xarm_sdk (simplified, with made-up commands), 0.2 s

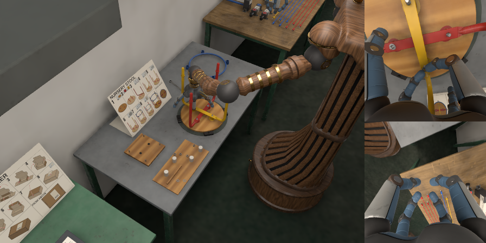R 540 -487 388, 0 0 -100, 43 -90 0, 40, tips 0 -30 179, 30 0 179, 0 30 179, -29 0 178. L 681 347 59, -1 0 -100, -54 84 0, 8, tips 0 13 163, 121 0 174, 0 -14 163, -122 0 174. Base. Camera -42 1617 1579, 35 -55 -75, -84 -54 1
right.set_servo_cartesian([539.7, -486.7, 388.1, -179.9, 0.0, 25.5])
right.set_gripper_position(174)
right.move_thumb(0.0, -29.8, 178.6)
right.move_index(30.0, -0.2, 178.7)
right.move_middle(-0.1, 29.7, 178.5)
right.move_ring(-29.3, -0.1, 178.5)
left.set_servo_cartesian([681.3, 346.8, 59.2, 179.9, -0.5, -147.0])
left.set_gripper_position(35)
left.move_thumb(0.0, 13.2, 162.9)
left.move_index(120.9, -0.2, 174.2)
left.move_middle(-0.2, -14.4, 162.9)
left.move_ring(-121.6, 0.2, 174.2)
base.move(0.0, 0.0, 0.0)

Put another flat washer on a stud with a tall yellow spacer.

right.set_servo_cartesian([539.6, -486.7, 388.1, -179.9, 0.0, 25.5])
right.move_index(30.1, -0.2, 178.7)
right.move_middle(-0.1, 29.8, 178.5)
right.move_ring(-29.4, -0.1, 178.4)
left.set_servo_cartesian([680.9, 346.7, 51.6, 179.9, -0.4, -146.9])
left.set_gripper_position(0)
left.move_thumb(0.0, 10.1, 160.2)
left.move_index(120.9, -0.2, 174.1)
left.move_middle(-0.2, -8.4, 158.9)
left.move_ring(-121.9, 0.2, 174.2)
base.move(0.0, 0.2, 0.0)
